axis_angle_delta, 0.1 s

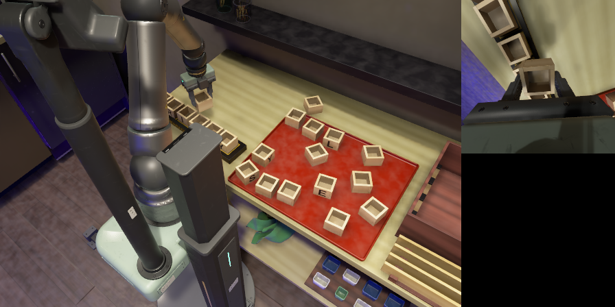R 246 -390 915, 0 0 -100, -37 -93 0, 56. Base. Camera -509 296 1795, 44 -47 -76, -78 -62 -7

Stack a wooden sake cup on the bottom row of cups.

position: 4.6 1.5 0.3; rotation: 0.00 0.00 1.00 8.0; gripper: 4.6
base: 0.0 0.0 0.0
